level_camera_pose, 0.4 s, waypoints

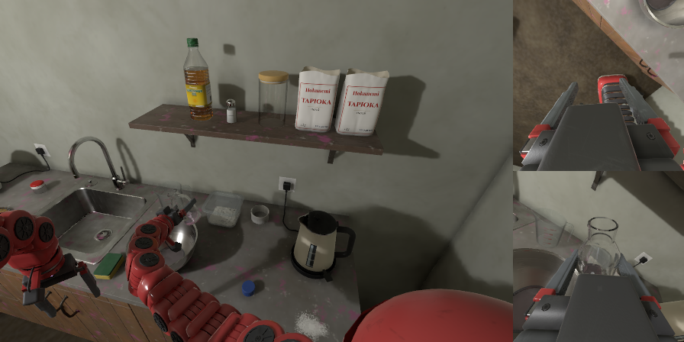R -262 575 648, 14 29 95, 91 -42 -1, 69. L -442 584 307, 0 100 0, 85 0 52, 80. Camera 841, 0 55 84, 100 0 0
R435644412514529595591458499069 L390646327500600500585500552080

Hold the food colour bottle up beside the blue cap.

R434642412507531595600496494059
